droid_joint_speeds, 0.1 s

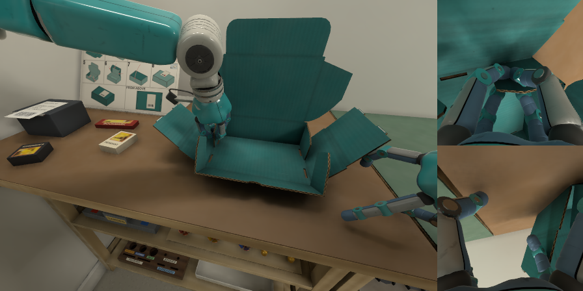R joints 31 59 -59 132 17 -67 38, 417 -212 42, 65 20 -74, 50 61 61, 69, tips 0 -41 123, 96 0 108, 0 41 123, -95 0 110. L joints 71 34 -80 91 54 -71 -60, 529 109 39, 38 -1 -92, 68 68 27, 0, tips 0 7 122, 7 0 123, 0 -7 123, -7 0 122. Torso joints 496. Base. Head 13 34. Camera 160 19 258, 81 18 -56, 22 -98 0

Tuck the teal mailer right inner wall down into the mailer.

[0.14, -0.42, -0.09, -0.13, -0.22, -0.32, -0.01, 0.45, 0.000, 0.000, 0.000, 0.000, 0.000, 0.000, 0.000, 0.000, 0.000, 0.000, 0.000, 0.000, 0.00, 0.00, 0.00, 0.00, 0.00, 0.00, 0.00, 1.00, 0.000, 0.000, 0.000, 0.000, 0.000, 0.000, 0.000, 0.000, 0.000, 0.000, 0.000, 0.000, 0.000, 0.000, 0.000, 0.00, 0.00, 0.00]
